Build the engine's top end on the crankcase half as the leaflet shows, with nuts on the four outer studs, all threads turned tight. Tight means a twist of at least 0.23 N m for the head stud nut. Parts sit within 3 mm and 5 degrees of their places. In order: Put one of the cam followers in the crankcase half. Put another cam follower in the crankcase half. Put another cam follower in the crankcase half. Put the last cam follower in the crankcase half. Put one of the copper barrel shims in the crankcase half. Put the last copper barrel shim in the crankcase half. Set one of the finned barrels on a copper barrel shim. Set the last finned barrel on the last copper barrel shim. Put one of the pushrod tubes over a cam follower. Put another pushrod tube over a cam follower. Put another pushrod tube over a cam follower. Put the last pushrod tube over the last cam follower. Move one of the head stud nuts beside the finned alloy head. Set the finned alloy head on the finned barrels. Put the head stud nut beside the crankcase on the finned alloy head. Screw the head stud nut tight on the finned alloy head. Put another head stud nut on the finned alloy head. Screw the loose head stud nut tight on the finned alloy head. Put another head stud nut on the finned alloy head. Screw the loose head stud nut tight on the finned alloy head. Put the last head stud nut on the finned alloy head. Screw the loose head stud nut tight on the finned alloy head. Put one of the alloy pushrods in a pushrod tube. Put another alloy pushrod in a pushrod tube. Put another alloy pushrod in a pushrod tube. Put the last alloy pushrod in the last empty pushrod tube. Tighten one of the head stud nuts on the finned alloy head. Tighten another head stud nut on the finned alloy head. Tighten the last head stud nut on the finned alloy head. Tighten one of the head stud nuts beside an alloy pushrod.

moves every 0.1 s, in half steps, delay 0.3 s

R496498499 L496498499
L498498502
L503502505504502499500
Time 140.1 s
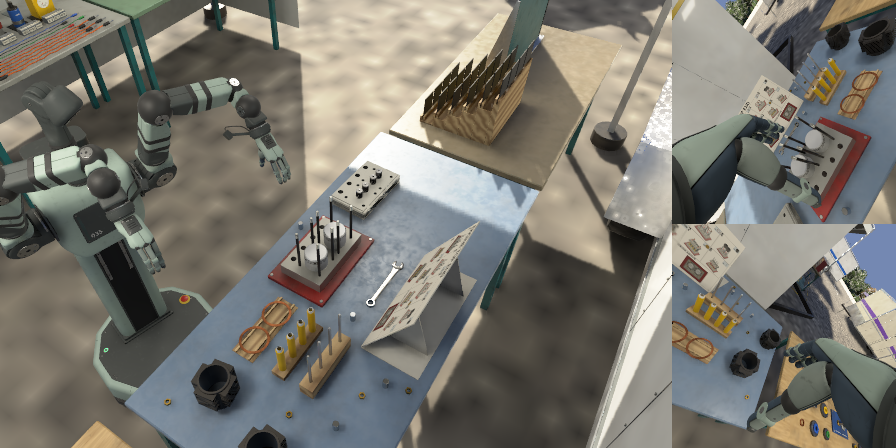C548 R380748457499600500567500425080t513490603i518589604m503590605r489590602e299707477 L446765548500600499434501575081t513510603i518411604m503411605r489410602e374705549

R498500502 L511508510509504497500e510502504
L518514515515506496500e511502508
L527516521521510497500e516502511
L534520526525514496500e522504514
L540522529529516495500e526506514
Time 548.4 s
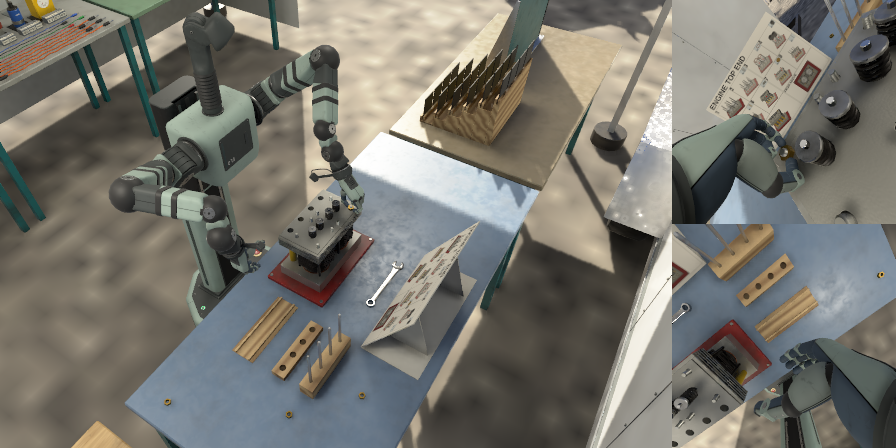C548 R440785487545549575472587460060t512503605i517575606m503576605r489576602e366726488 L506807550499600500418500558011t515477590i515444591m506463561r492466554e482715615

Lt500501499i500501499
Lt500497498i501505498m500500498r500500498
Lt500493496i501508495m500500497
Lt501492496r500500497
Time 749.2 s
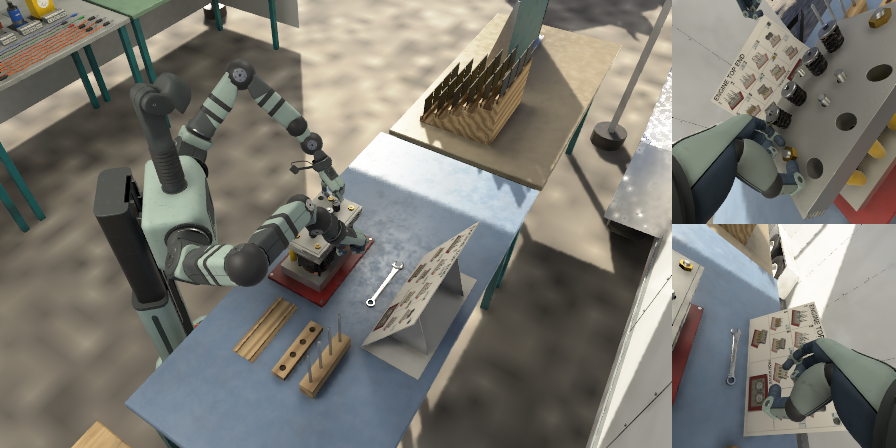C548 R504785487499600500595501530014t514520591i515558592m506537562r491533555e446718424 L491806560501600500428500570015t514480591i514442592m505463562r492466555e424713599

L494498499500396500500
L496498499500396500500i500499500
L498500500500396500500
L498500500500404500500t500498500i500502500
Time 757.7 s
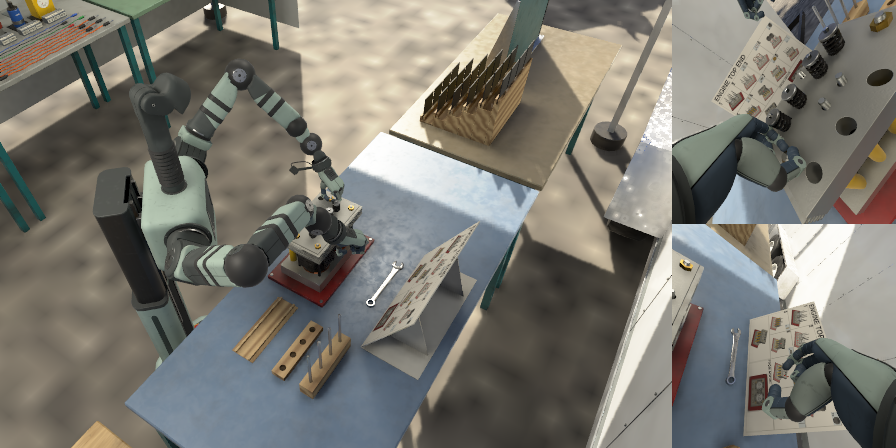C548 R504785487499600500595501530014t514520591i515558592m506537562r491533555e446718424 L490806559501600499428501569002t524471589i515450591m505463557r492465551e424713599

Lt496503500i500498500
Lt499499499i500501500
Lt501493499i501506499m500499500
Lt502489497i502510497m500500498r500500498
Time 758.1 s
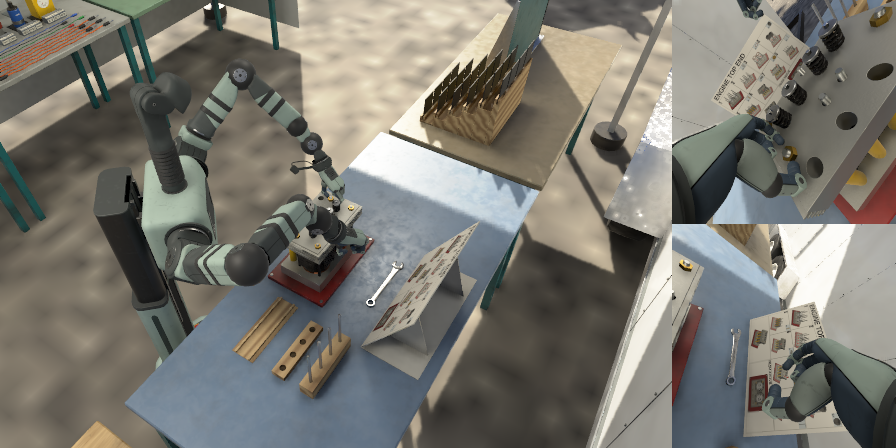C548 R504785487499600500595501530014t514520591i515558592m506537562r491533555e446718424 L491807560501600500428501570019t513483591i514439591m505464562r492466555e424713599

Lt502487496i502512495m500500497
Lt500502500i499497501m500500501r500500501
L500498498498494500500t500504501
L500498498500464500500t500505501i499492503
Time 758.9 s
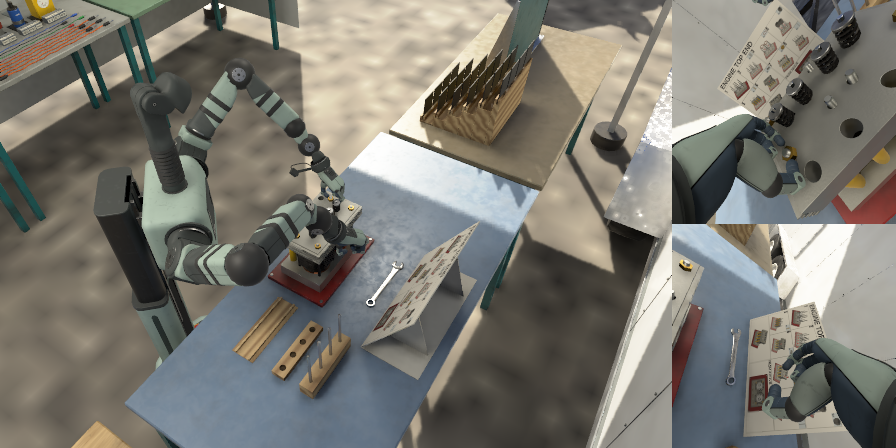C548 R504785487499600500595501530014t514520591i515558592m506537562r491533555e446718424 L491807560500600499412500547015t514480591i514441591m505463562r492466556e423710596

L498500500500414500500
L496500499500412500500
L496500499500418500500t500499500i500501500
L496498501500450500500t500496500i500505500
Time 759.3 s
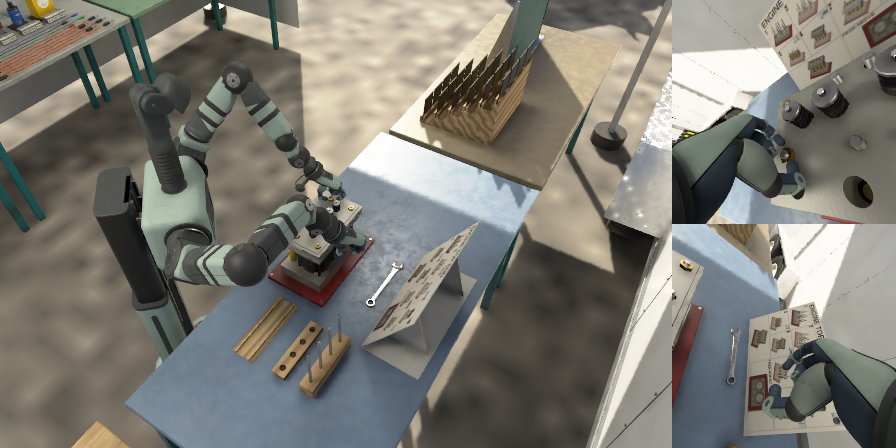C548 R504785487499600500595501530014t514520591i515558592m506537562r491533555e446718424 L490807560500600500401500484015t514480591i514441591m505463562r492466556e425705578

hold
L497500504t500496500i500505500
L497500504500500500500i500505500
Lt500503500i501505500
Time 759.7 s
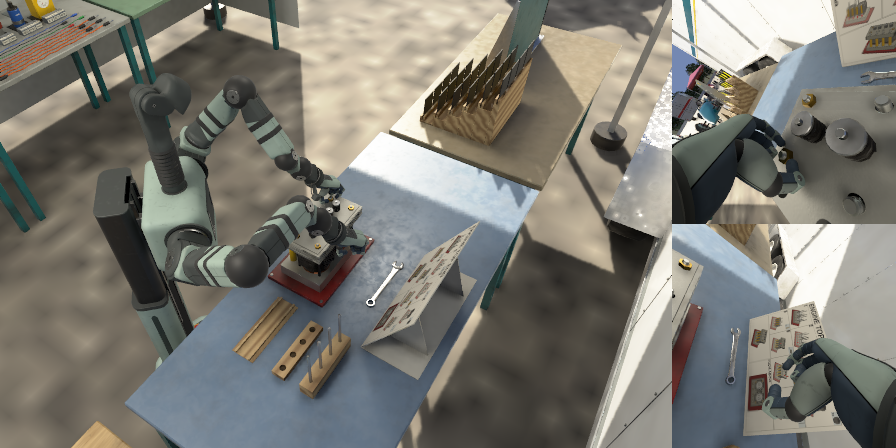C548 R504785486499600500595501530014t514520591i515558592m506537562r491533555e446718424 L490807560500600500415500447010t514477591i514445591m505463562r492466556e428706566

Li501505500
Lt500498499i500502499
Lt501489496i501508495m500500498r500500498
Lt502483492i503513491m500500497
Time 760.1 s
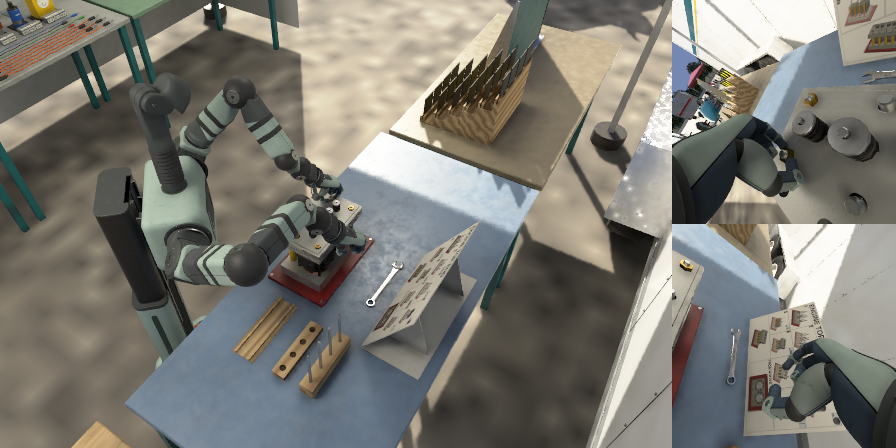C548 R504785487499600500595501530014t514520591i515558592m506537562r491533555e446718424 L490807560500600500415500447009t514478591i515449592m505463562r492466556e428706566

Lt502483492i503514491r500500497
Lt502482491i503516490m500500497
L498498500500502500500m500500497r500500498
L498500500500518500500r500500498
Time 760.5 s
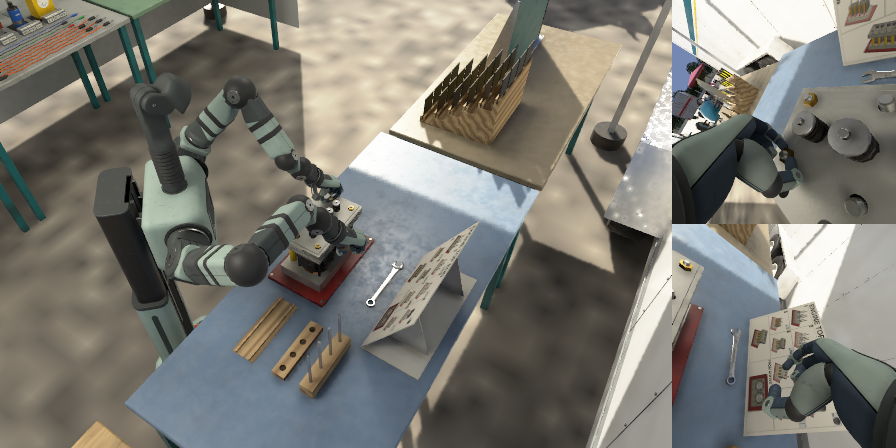C548 R504785487499600500595501530014t514520591i515558592m506537562r491533555e446718424 L490807560500600500415500447006t514475590i515450591m505463560r492466554e428706566

L500500500498534500500i503517489m500500497r500500498
L500500500498542500500
L500500500500544500500m500500498r500500498
L500500500500544498500m500500498r500500498
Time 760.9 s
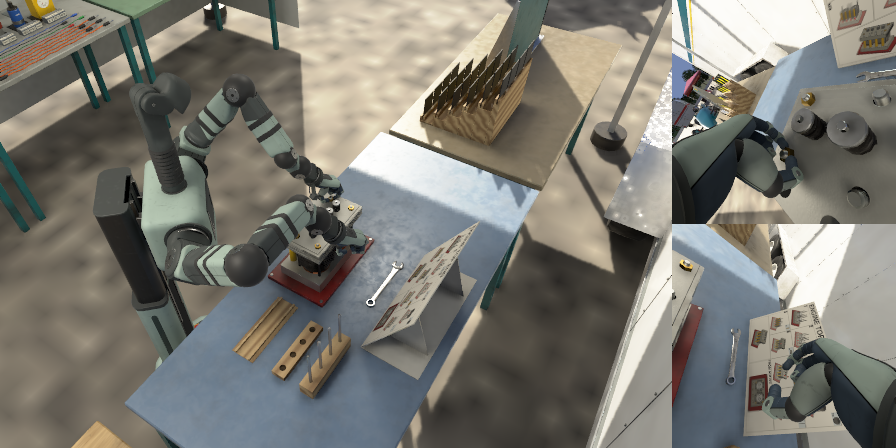C548 R504785487499600500595501530014t514520591i515558592m506537562r491533555e446718424 L490807560500600500409499459006t516475591i516450592m505463557r492466551e427705570

L500500500500544498500
L500500500500544500500m500499498r500499498
L500500500500540500500e495512552
L500500502500524500500
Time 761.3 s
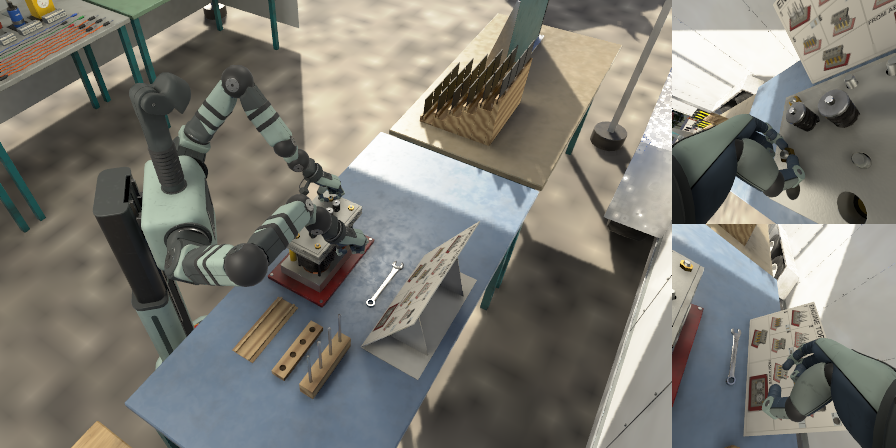C548 R504785487499600500595501530014t514520591i515558592m506537562r491533555e446718424 L490807560500600500400500491006t518475591i515450592m505463554r492466549e425705580

L499500504500508500500
Lt497482490r500499499
hold
Lt498487493i503513492
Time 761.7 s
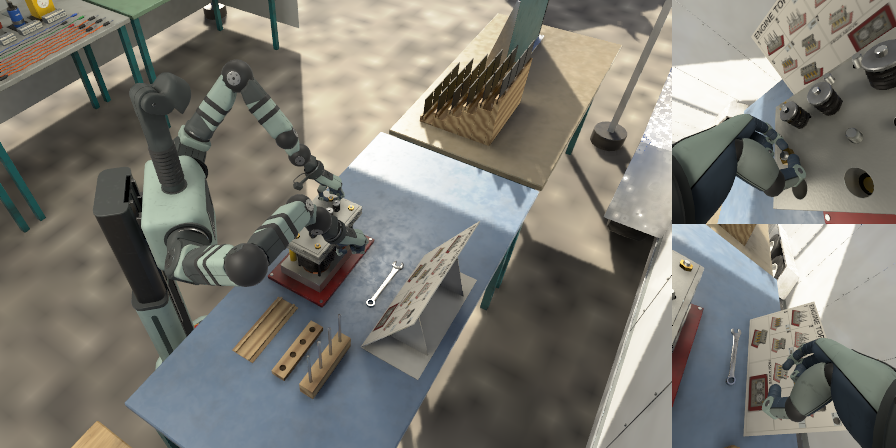C548 R504785487499600500595501530014t514520591i515558592m506537562r491533555e446718424 L490806559500600499401500511006t519475591i515450592m505462553r492465547e424707587

Lt499495498i501505498
Lt500501500i500499500r500501501
hold
Lt500501500i500498500
L498500502t500501500
Lt499504500i499497500
Lt497507500i499493500m500501503r500501502
Lt495507500m500500505r500501505
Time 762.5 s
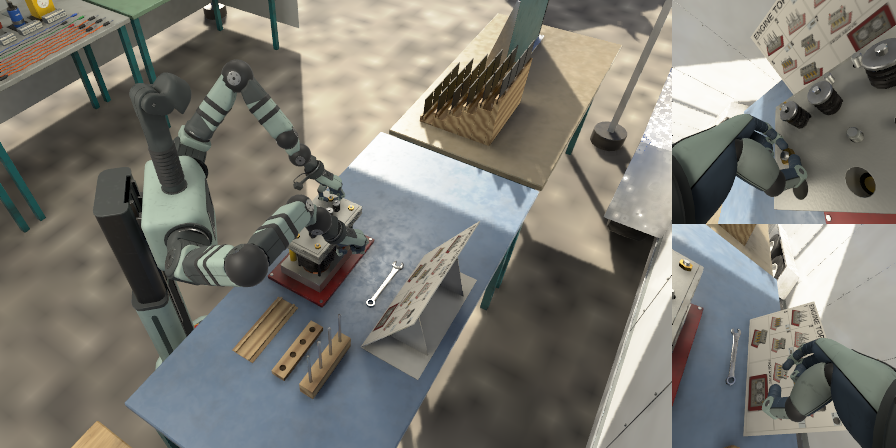C548 R504785487499600500595501530014t514520591i515558592m506537562r491533555e446718424 L490807560500600500401500510009t520477591i515449592m505462553r492465548e424707587

Lt496502500i500495500m500500505
Li499497500m500500505r500501505
Lt499498500m500500504
Lt499497500i500499500m500501504r500500503
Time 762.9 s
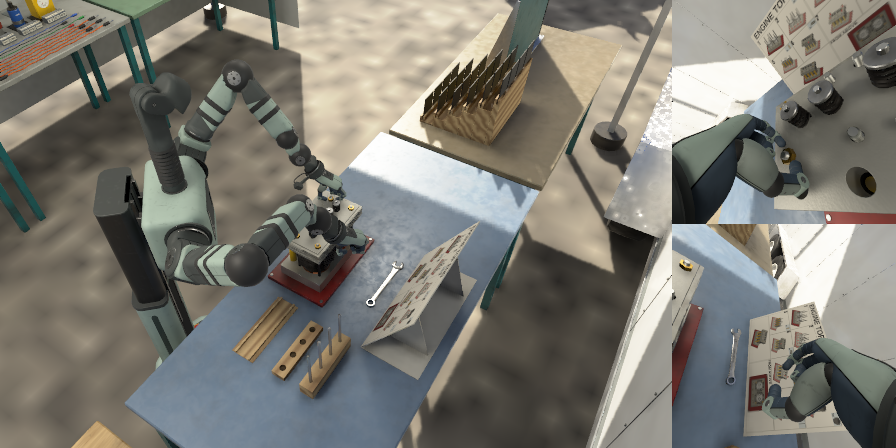C548 R504785487499600500595501530014t514520591i515558592m506537562r491533555e446718424 L490807560500600500401500510018t515484591i514443592m505463557r492466552e424707587

Lt499497499i500502499
Li500501500
R496500497 L498496502
R493508481500498500500 L498480502i500499500
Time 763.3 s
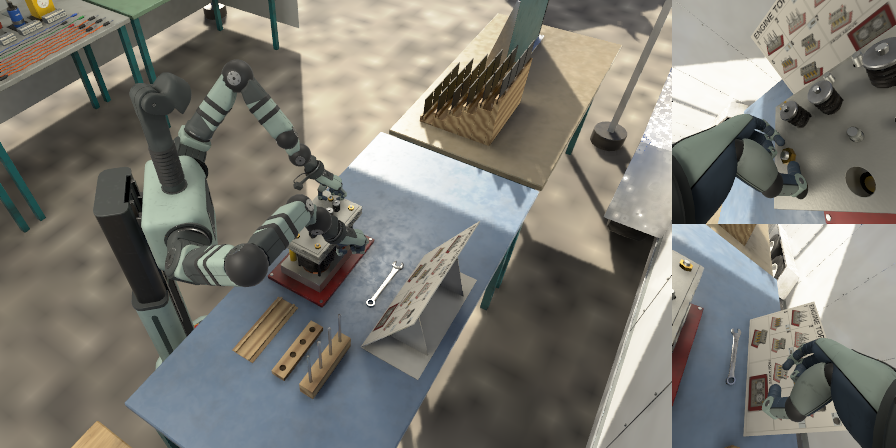C548 R504785487499600500595501530014t514520591i515558592m506537562r491533555e446718424 L490807560500600500401500510015t514480591i514442591m505464562r492466555e424707587

R488518460500494498500 L498462500
R482528438500492498500 L496450497
R476536423500490498500 L496446497
R475540419500490498500e461572420 L498440500
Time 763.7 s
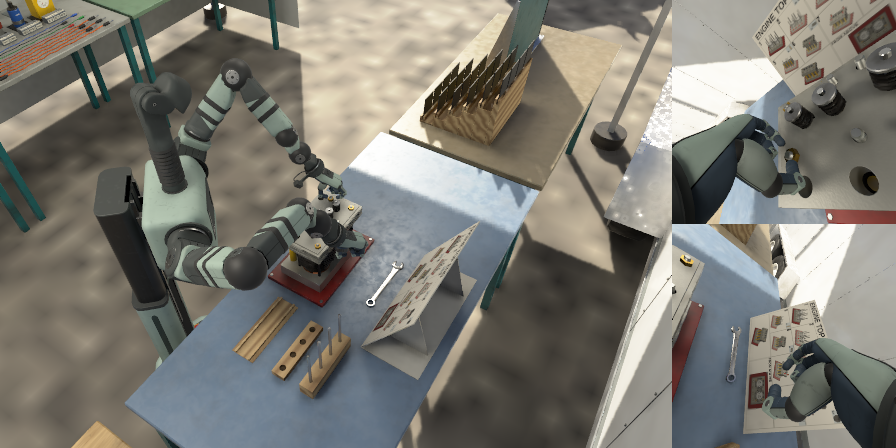C548 R503787483499600500595500532014t514520591i515558592m506537562r491533555e445721419 L490803560500600500401500510014t514479590i514442591m505464562r492466556e421705587

R477542419500490498500 L500438500
R479540421500490500500 L500448502
R480536428500490500500 L498462502
R481528446498492498500 L498480502
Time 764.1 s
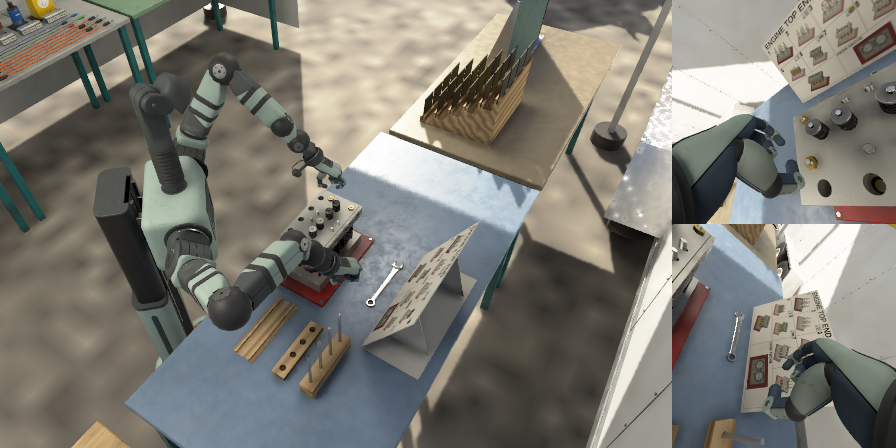C548 R499796465501600501592498539014t514520591i515558592m506537562r491533555e435736402 L490790559500600500401500510014t514479590i514441591m505464562r492466556e414700587

R486518465498494498500
R493510483
hold
hold
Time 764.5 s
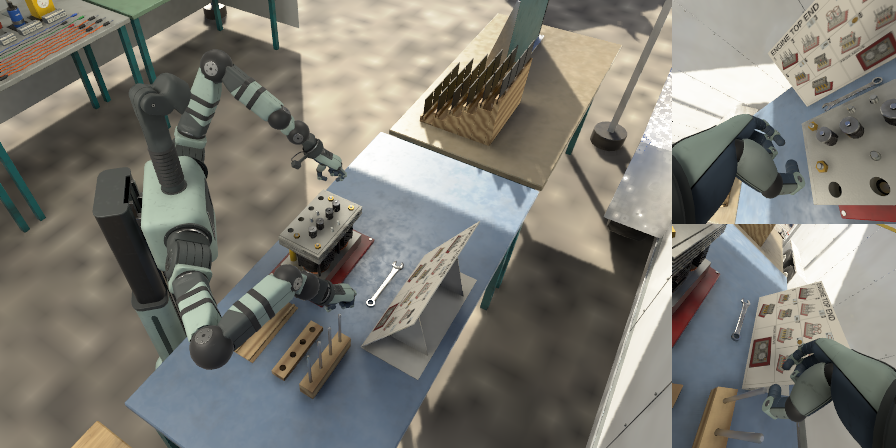C548 R495803453502600502589497545014t514520591i515558592m506537562r491533555e426751393 L490785559500600500401500510014t514479590i514441591m505464562r492466556e411698586

hold
L496498501
Rt500498503i499504505m499500504
Rt500491510i500513512m499504519
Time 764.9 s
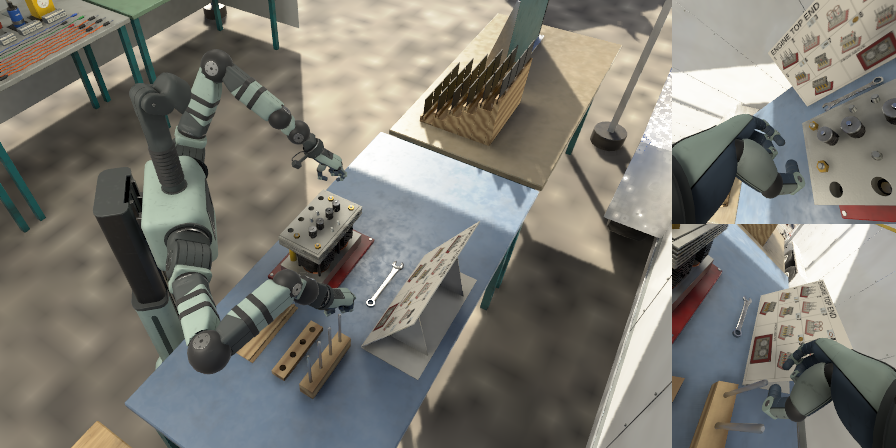C548 R495803452502600501589498546014t514520591i515558592m506537562r491533555e425752393 L490785560500600500401500510014t514479590i514441591m505464562r492466556e411698586

Rt501478513i502524512m499523536
Rt501476510i505525507m499544538
Rt499480503i505517501m500543523
Rt498490499i504507499m502532507
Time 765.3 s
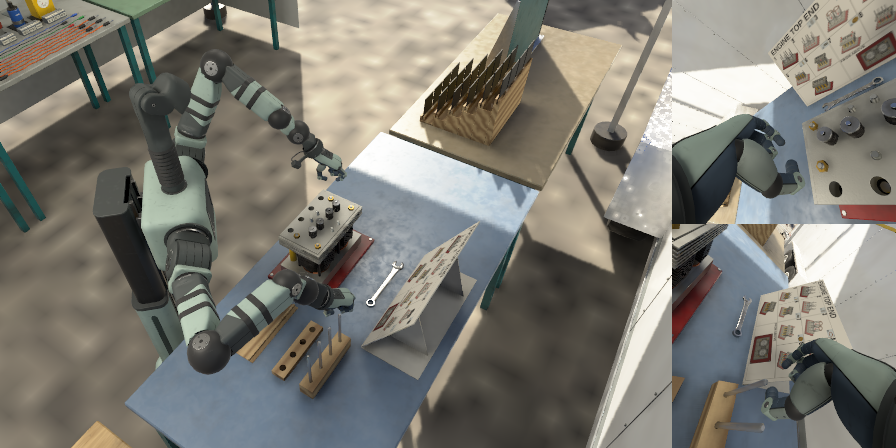C548 R495803452502600501589497545033t515511601i514572603m504541582r491533555e425752393 L490785560500600500401500510014t514479590i514441591m505464562r492466556e411698586

Rt498494499m501516500
hold
Ri501503499
hold
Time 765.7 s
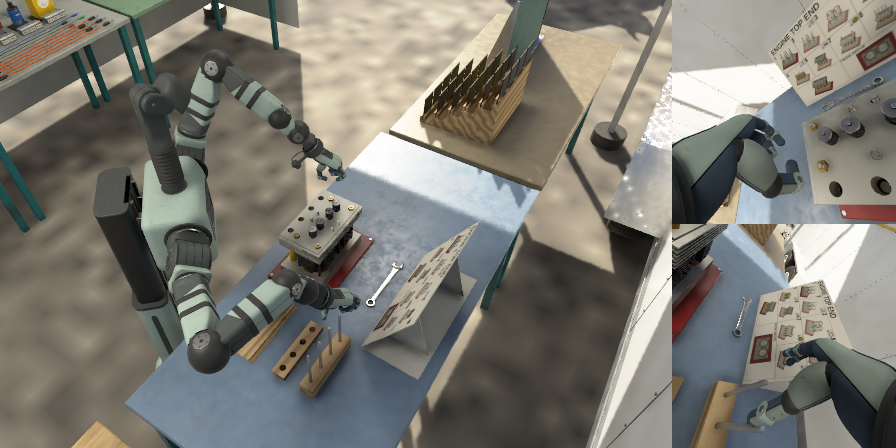C548 R495803452502600501589498545080t514491604i519586605m505586606r491533555e425752393 L490785560500600500401500510014t514479590i514441591m505464562r492466556e411698586

Rt500502501i500499500m500498500
Rt500506501i500495500m500495500
Rt500509501i500492500m500491500
Rt500511501i500493499m500490500
Rt500509501m500489500
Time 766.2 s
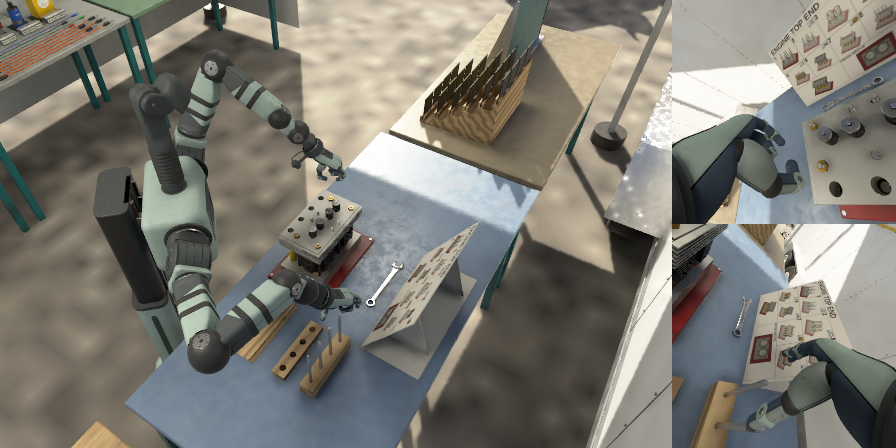C548 R495803452502600501589497545080t513490603i520584606m505588606r491533555e425752393 L490785560500600500401500510014t514479590i514441591m505464562r492466556e411698586

Rt500506499i500495499m501489500
Rt500505499i500493500m501489500
Rt499507499i500491500m500489500
Rt499509500i500489500m500489500
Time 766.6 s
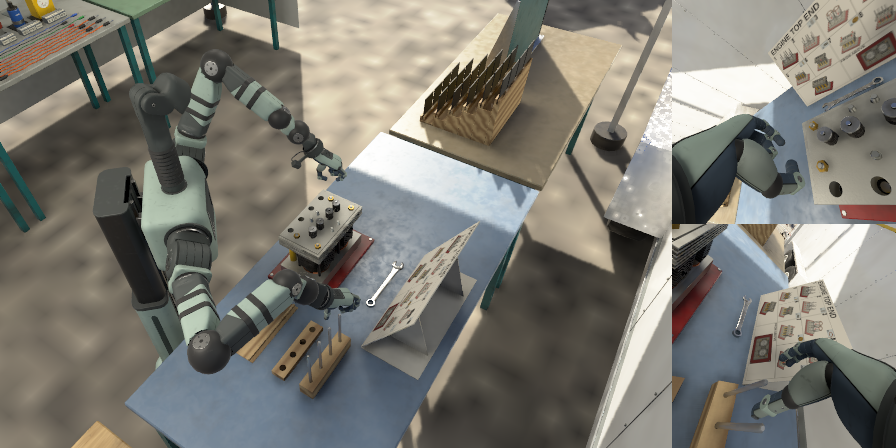C548 R495803452502600501589497545060t513502606i520575606m505576606r491533555e425752393 L490785560500600500401500510014t514479590i514441591m505464562r492466556e411698586

Rt500510500i500489500m500494500
Rt500511500i500495500m500494500
Rt500509500i500495500
Rt500502499i500496499m500495499
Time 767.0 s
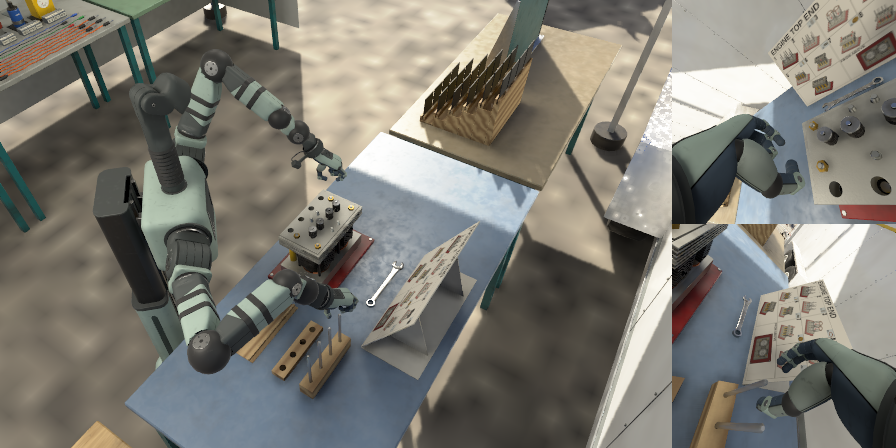C548 R495803452502600501589497545040t512510605i520564606m505562606r491533555e425752393 L490785560500600500401500510014t514479590i514441591m505464562r492466556e411698586

Rt500500499i500499500m500499500
Rt500502500i500499500
Rt500506499i500498499m500498499
Rt500499501i501500500m500501500
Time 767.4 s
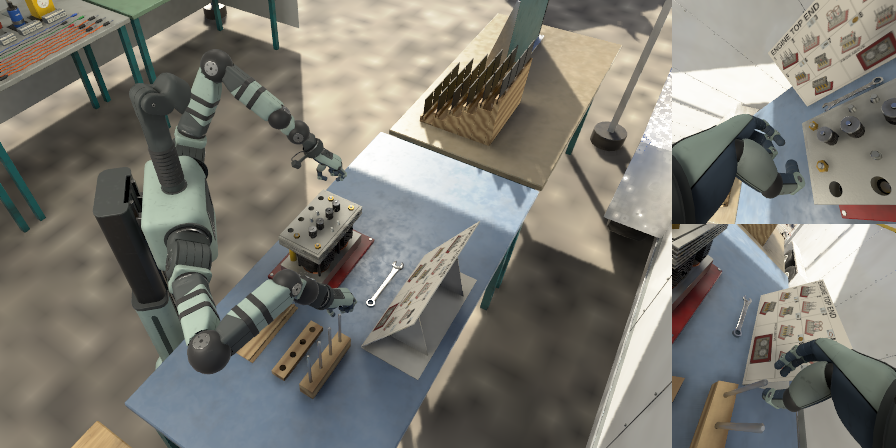C548 R495803452502600501589497545026t513519604i520557605m505557605r491533555e425752393 L490785560500600500401500510014t514479590i514441591m505464562r492466556e411698586

Rt500501500i500501500m500501500
hold
Rt500501500
hold
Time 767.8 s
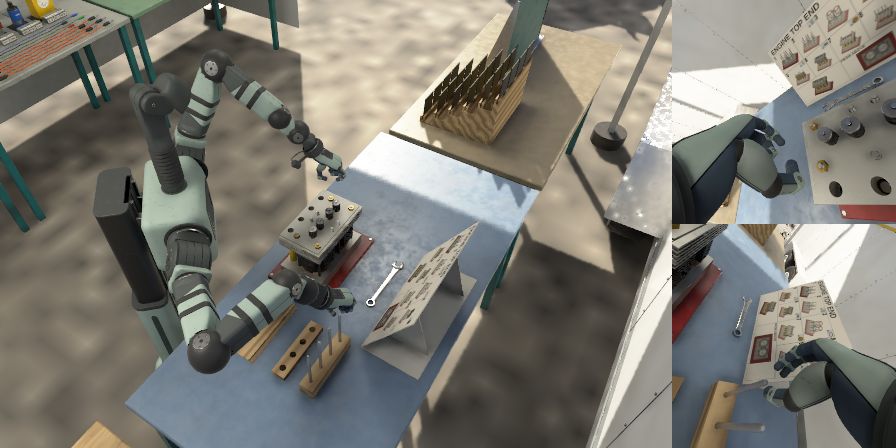C548 R495803452502600501589497545024t513521604i520558605m505558605r491533555e425752393 L490785560500600500401500510014t514479590i514441591m505464562r492466556e411698586

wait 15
R493514503502500500500
R489528504
R491532503
R494528501
R496516501
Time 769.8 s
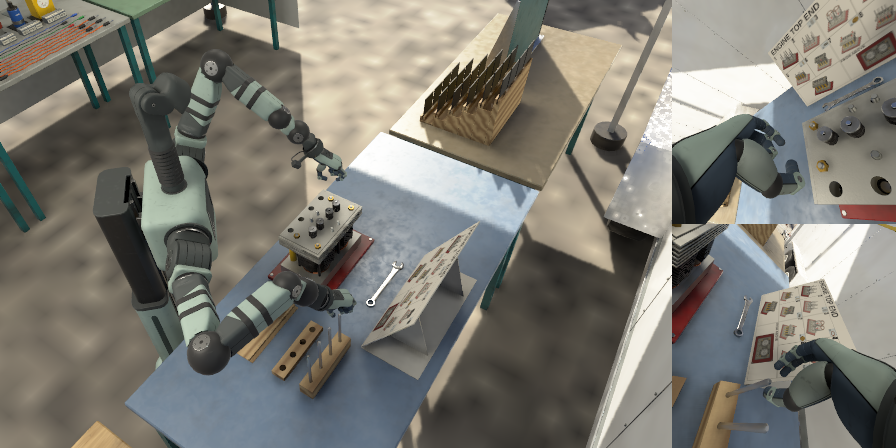C548 R494806452502600502589497545024t513521604i520558605m505558605r491533555e425754392 L490785560500600500401500510014t514479590i514441591m505464562r492466556e411698586

R498504502
hold
R498498502t500502500i500499500m500498500
Rt500505500i500496500m500495500
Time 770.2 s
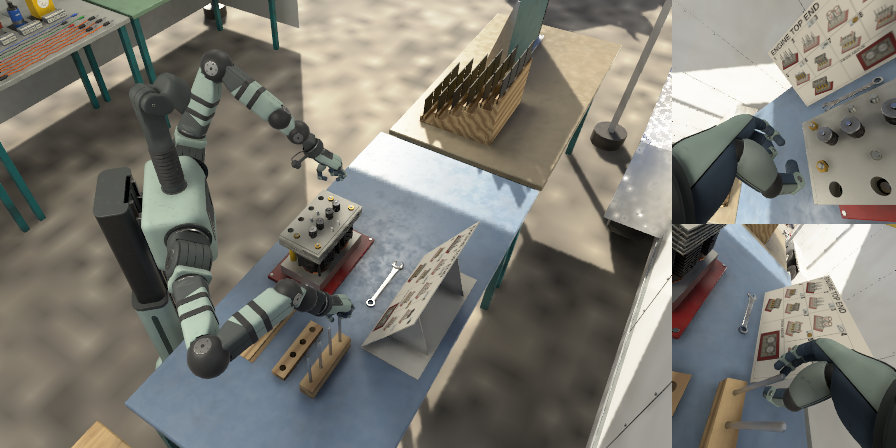C548 R494811452502600502589497545024t513521604i520558605m505558605r491533555e424756392 L490785560500600500401500510014t514479590i514441591m505464562r492466556e411698586

Rm500495500
Rt500504500i500496500m500495500
Rt500504500i500495500m500495500
Rt500504500m500495500
Rt500504500i500495500m500495500
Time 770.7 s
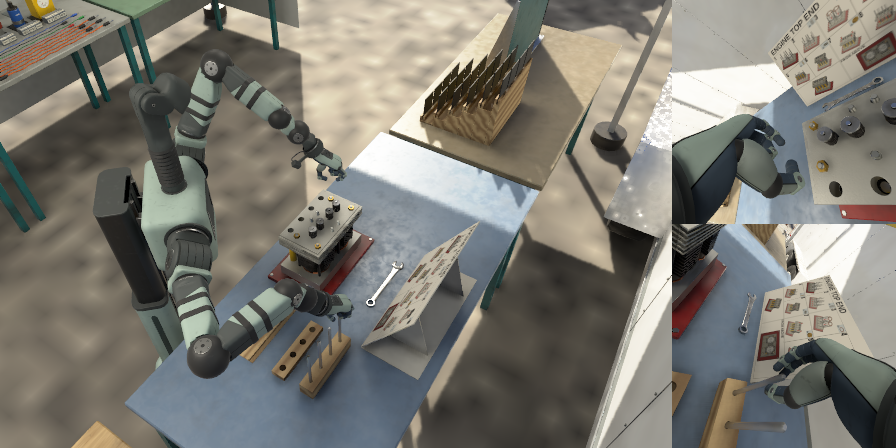C548 R494811452502600502589497545015t513526604i520554605m505553605r491533555e424756392 L490785560500600500401500510014t514479590i514441591m505464562r492466556e411698586

Rm500499500
Rt500504499i500498499m500498499
Rt501510497i499496499m500495498r500501498
R498496502i499496499r500500497
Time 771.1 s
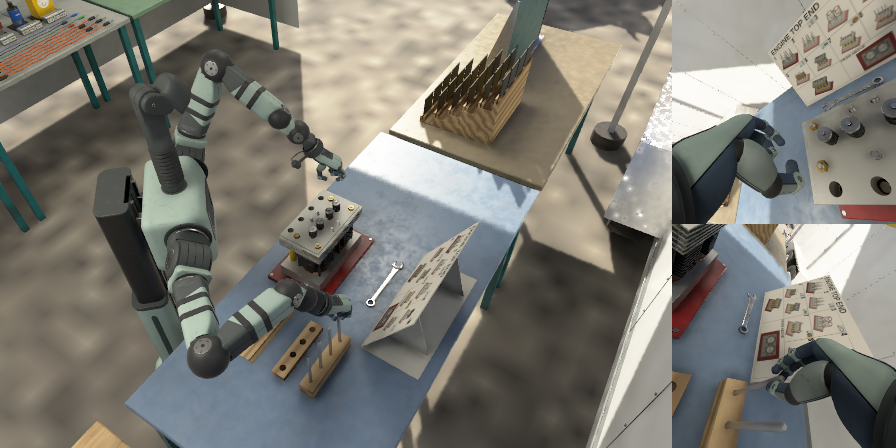C548 R494811452502600502589497545006t513530605i520549605m505548606r491533555e425755392 L490785560500600500401500510014t514479590i514441591m505464562r492466556e411698586

R498482502t500506498i500497499
R498464502t500506498i500497499m499495498r500500498
R498458502t500507498r500500498
R498458502r500500498
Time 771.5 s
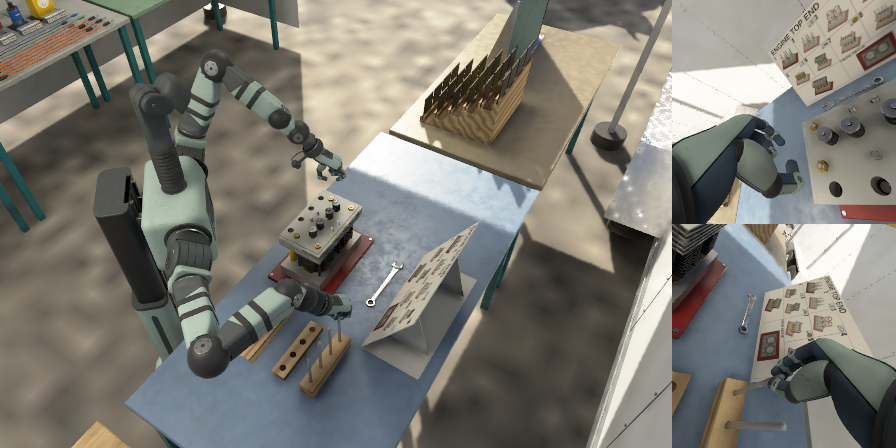C548 R494809452502600502589497545002t513532604i519547605m506547605r491534552e425755392 L490785560500600500401500510014t514479590i514441591m505464562r492466556e411698586

R498460502r500500498
R498464502
R498478502t499506498r500501498
Rt499505498
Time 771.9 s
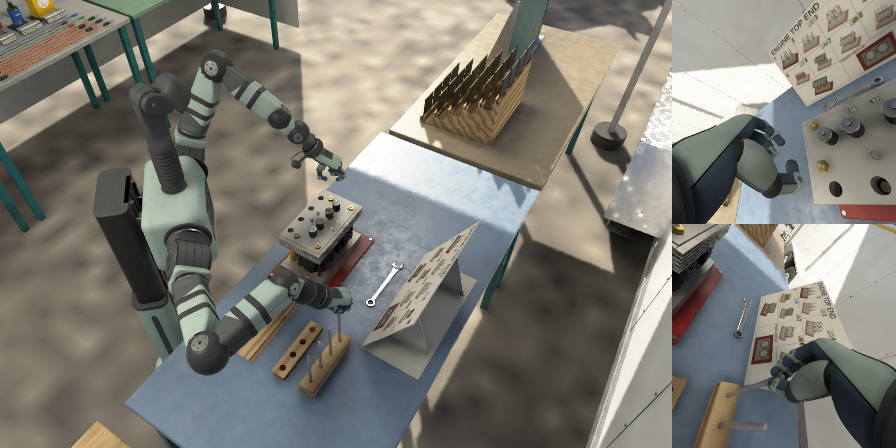C548 R494800452502600502589497545001t514533604i520546605m505547605r491534550e425752392 L490785560500600500401500510014t514479590i514441591m505464562r492466556e411698586

Rt499504498r500501499
Rt499504499i500499500r500501499
R498494502m500496499r500501500 L497498506
R498472502t499506498i500498499 L492498521
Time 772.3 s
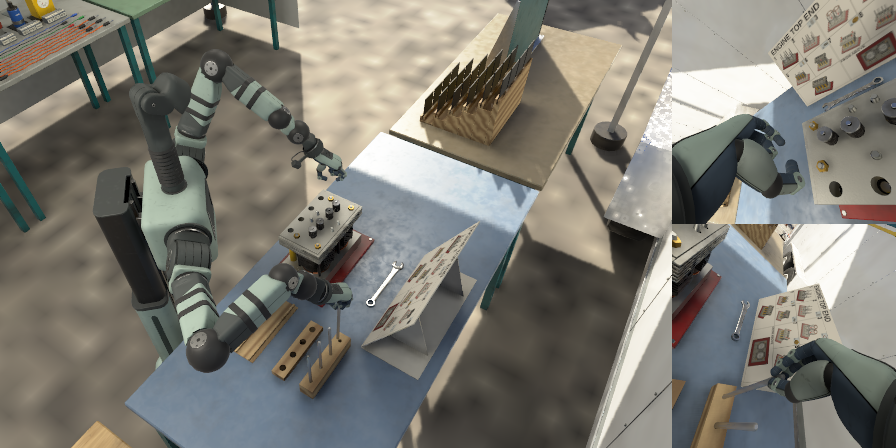C548 R494798452502600502589497545001t513532604i520546605m505546605r491535548e425751393 L490785560500600500401500510014t514479590i514441591m505464562r492466556e411698586

R498444502e509482508 L489500539
R497418506t499505498 L484500560
R496402510t499504499i499499500m500496498 L480500572
R495394519r500500501 L480498574
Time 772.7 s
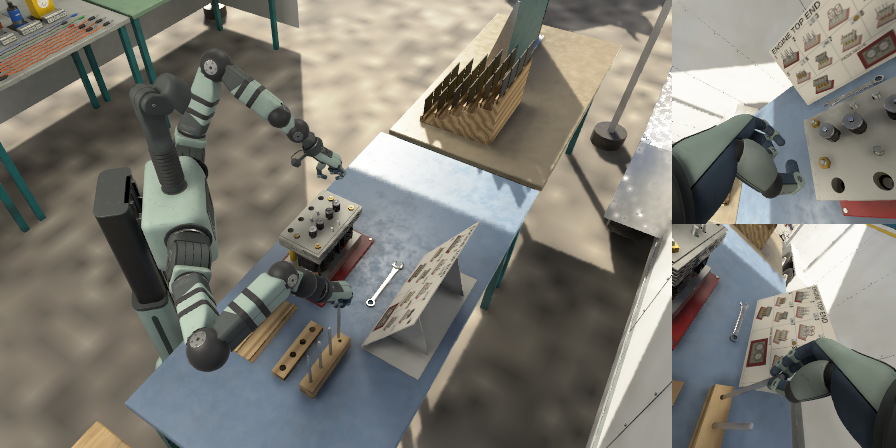C548 R494792452502600502589497545001t513533604i520546604m505546606r491536548e426749393 L490785564500600500401500510014t514479590i514441591m505464562r492466556e409698589

R490400533 L483498568
R487412553 L487498555
R485424568498498502500t499504499i500499500 L490500537
R482442584t499503499m500497499r500499501 L493500519
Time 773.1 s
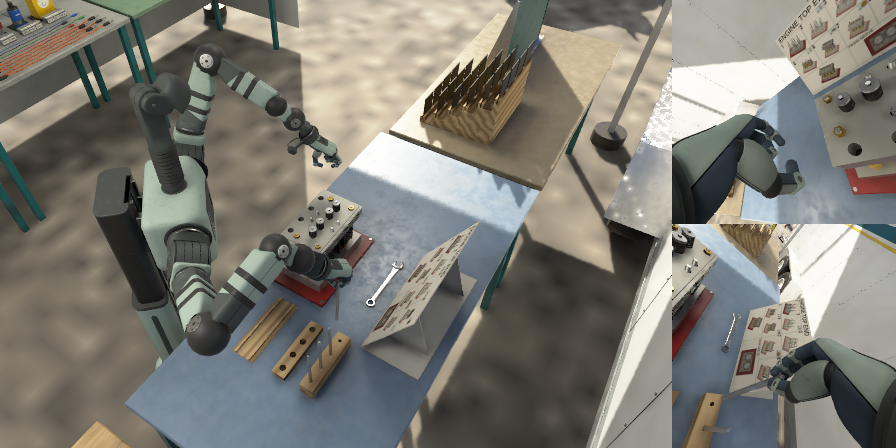C548 R494770456502600502589497545001t513532604i519546605m505546606r491536549e427735398 L486785579500600500401501510014t514479590i514441591m505464562r492466556e403700599

R478460596500500500500
R475474599t499502499i500500499r500499501
R475480601i500501500m500498499r500500502
R475482601t499501500r500500502
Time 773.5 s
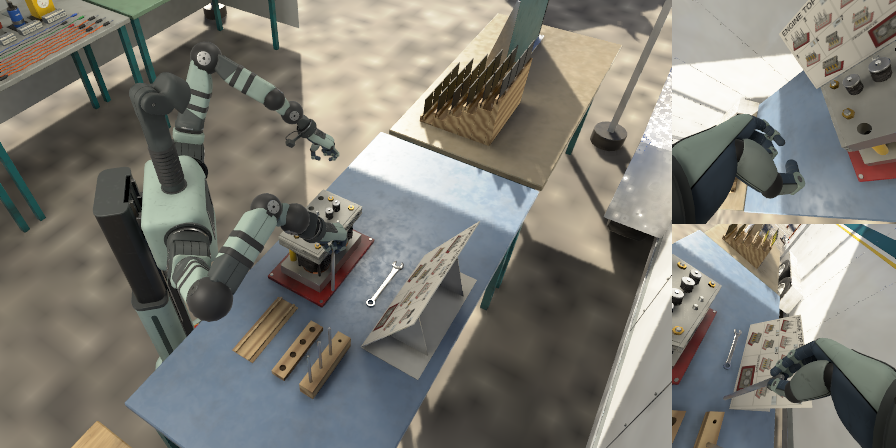C548 R490757474501600501589499546002t513532604i520546605m505546606r491535550e430719409 L485785584500600500401500511014t514479590i514441591m505464562r492466556e400701602

R475484601t499503499i500500501m500497498e522458573
R475484601t499505498i500498499e521462579
R477484602r500500499e514464584
R477482602500498500500t500503499m500498499e510466587 L498498500500502498500
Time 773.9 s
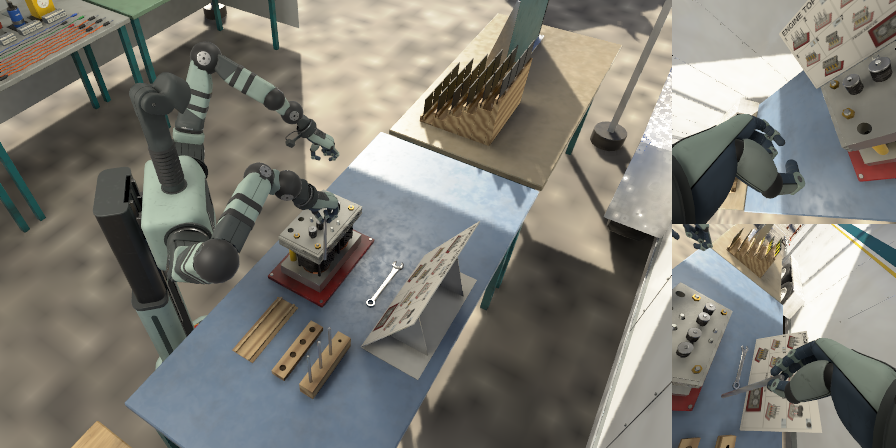C548 R485754496501600500589499545003t513531605i520547605m505546606r491535552e434708425 L485785584500600500401500510014t514479590i514441591m505464562r492466556e400701602

R475484601t500505499m500497499 L498498500
R475484599t500509498i499496499m500495498r500500499 L498498500500500500500
R475484599t500510497r500501498
R475488599t500509497
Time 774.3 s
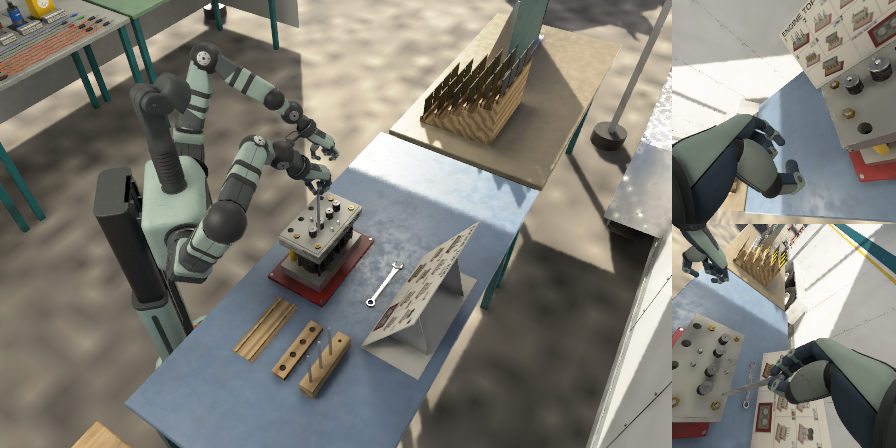C548 R480750519501600500589499546002t513531604i520546604m505546605r491535551e436700444 L485785584501600500401501511014t514479590i514441591m505464562r492466556e400701602

R476498595t500506498i499497499m499496498r500501498
R480526582t500504498i499498499
R486552562t500502499m500497498r500499500
R490558533i500499500m500498499r500499502e525520535
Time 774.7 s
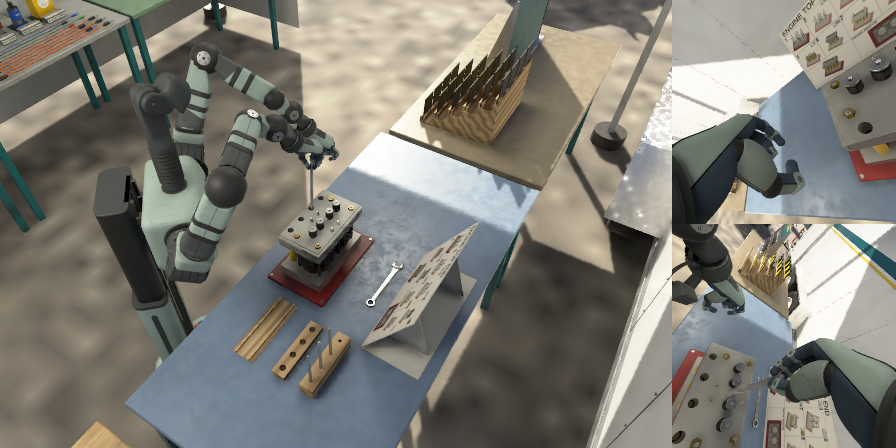C548 R475748541501600500589499546001t513533604i520546605m506546606r491536549e434696466 L485785584501600500401501511014t514479590i514441591m505464562r492466556e400701602

R495546507t500504499m500498499e526516514
R498524498t500507498i499498499m500497499
Ri499497499
R496500497t500505499r500500499
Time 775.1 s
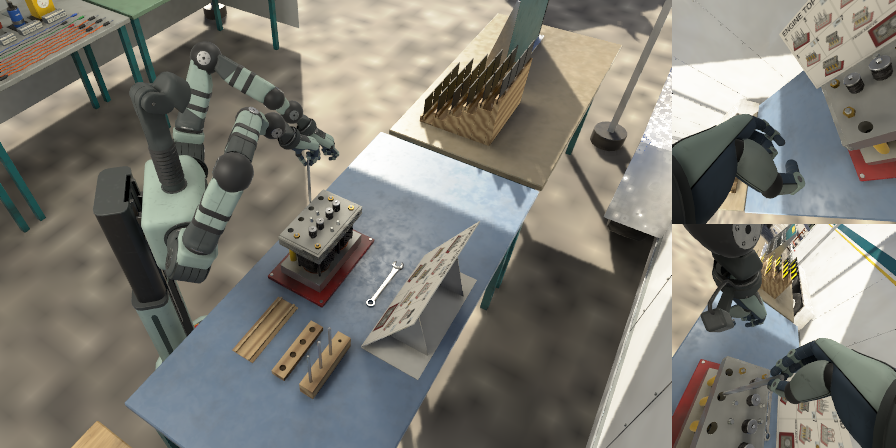C548 R473759551501600500589499546002t513532604i520546605m505546605r491535550e438699474 L485785584501600500401501511014t514479590i514441591m505464562r492466556e400701602

Rt500504499
Rt500503499i500498499
R504498503t500503499m500498499r500500501
R509498510t500502499i500499500r500500502
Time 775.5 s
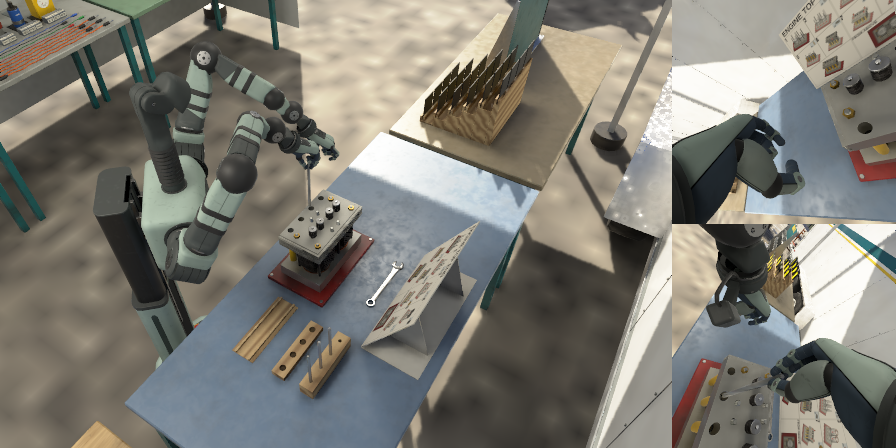C548 R473761551501600500589499546001t513532604i520546605m506546605r491535550e438700475 L485785584501600500401501511014t514479590i514441591m505464562r492466556e400700602

Rm500499499
Ri499500500r500500502
hold
Rt500503499i499499499
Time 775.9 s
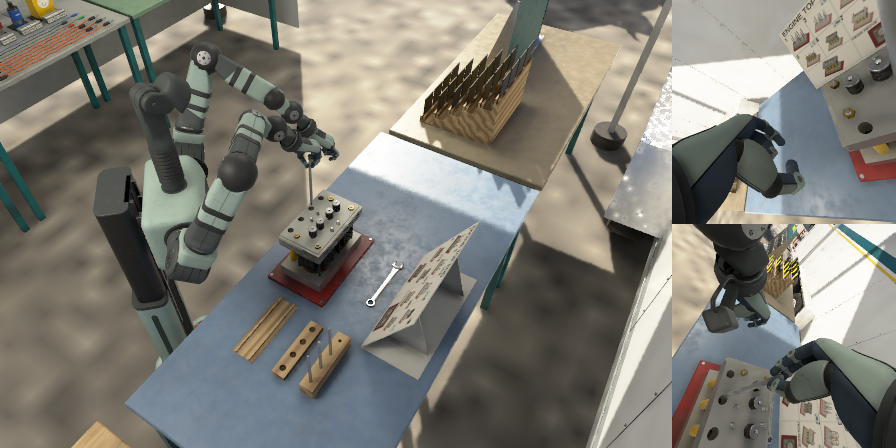C548 R474761552501600500589499546002t513531604i520546605m506546605r491535551e438700476 L485785584501600500401501511014t514479590i514441591m505464562r492466556e400700602

Rt500505499i500497499m499497499
Rt500507498i500496499m499496499r500500498
Rt500508498
R499500496t500507498m500496498
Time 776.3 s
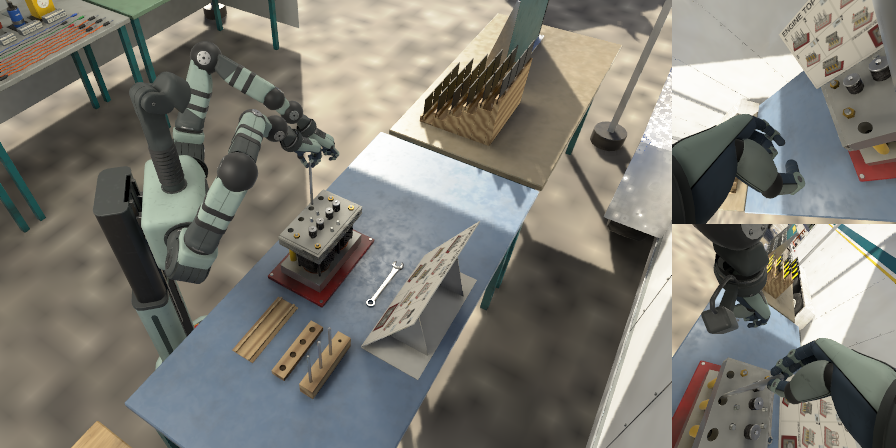C548 R474761552501600500589499546002t513532604i520547605m505546605r491535552e438700476 L485785584501600500401501511014t514479590i514441591m505464562r492466556e400700602

Rt500505499r500500498
R499498496t499503499i499498499m500498499
Rt499502499i499499499r500501500
Ri499500500m500499500r500500502
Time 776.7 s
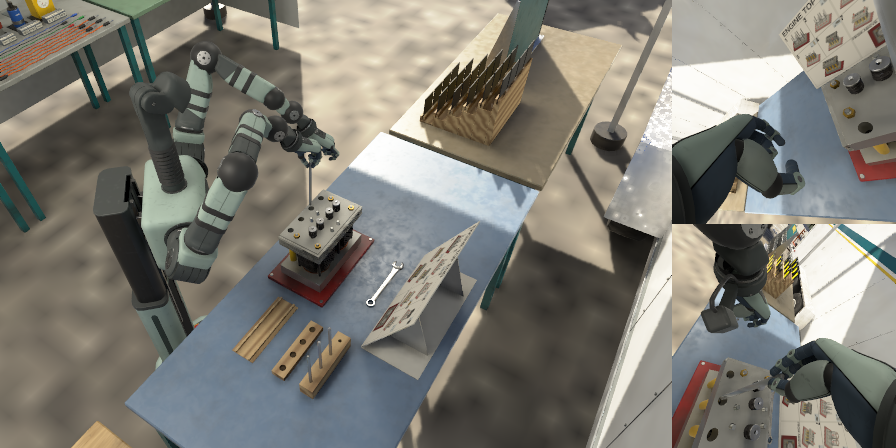C548 R474761552501600500589499546001t513532604i520546605m505545605r491535550e438700476 L485785584501600500401501511014t514479590i514441591m505464562r492466556e400700602

R497502495t500501500
R493510493r500499502
R493518493t500502500r500499502
R495520495t500502499m500499499
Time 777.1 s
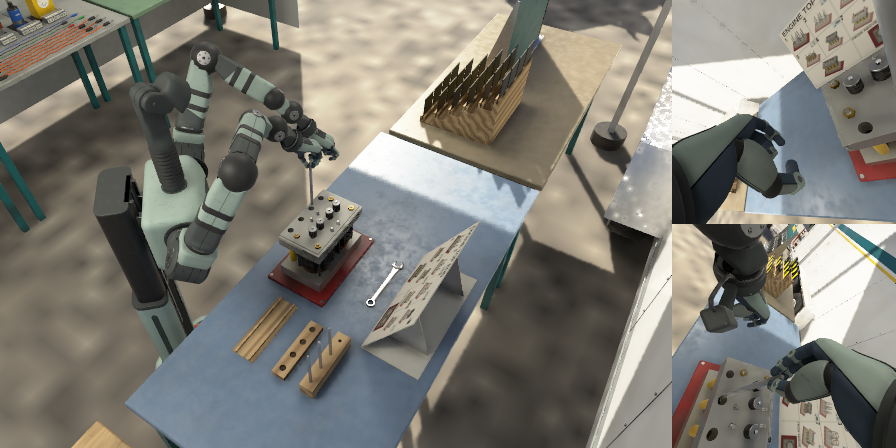C548 R474761552501600500589499546002t513531604i519547605m505546606r491535551e438700476 L485785584501600500401501511014t514479590i514441591m505464562r492466556e400700602

R499514496
R498508498r500500501
Rt500501500
Rt500504499
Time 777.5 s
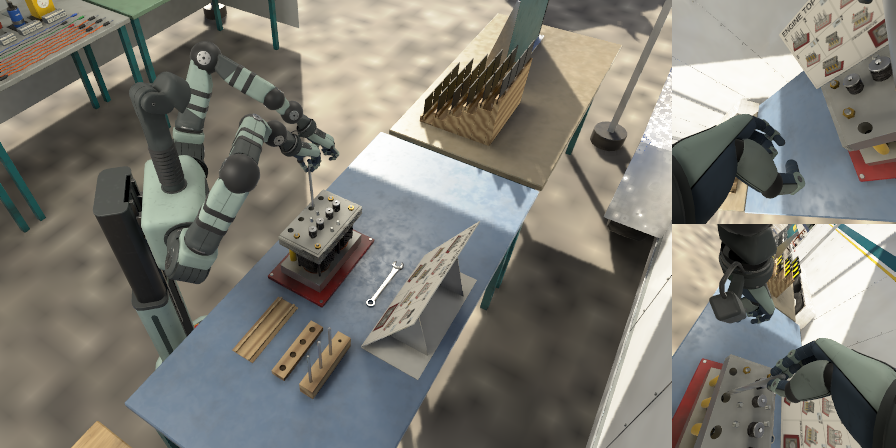C548 R474765551501600500589499546002t513531605i519547605m505545605r491534553e440701476 L485785584501600500401501511014t514479590i514441591m505464562r492466556e400700602

Rt500505499i500498499r500500499
Rt500504499
R499492496
R499480496
R498480498t500502499
hold
